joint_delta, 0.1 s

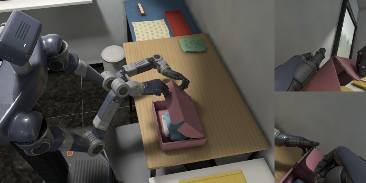R joints -31 41 -10 93 -20 -73 22, 572 94 1078, 47 12 -87, 84 23 49, 7, tips 15 36 125, 21 58 126, 4 58 125, -12 58 122, -27 60 109. L joints 8 51 26 40 73 -86 -43, 655 142 1029, -1 -93 -36, -80 22 -55, 0, tips 64 -95 80, 23 -81 105, 4 -84 111, -14 -78 106, -31 -68 91. Torso joints 601. Base. Camera 445 -641 1996, 1 63 -78, 100 -3 -1

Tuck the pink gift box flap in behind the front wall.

R500509501498503493496501t500500500i500500500m500502501r500500500l500500500 L500501500499500500500500t500500501i499501500m500500500r500500500l500499500 B500500500
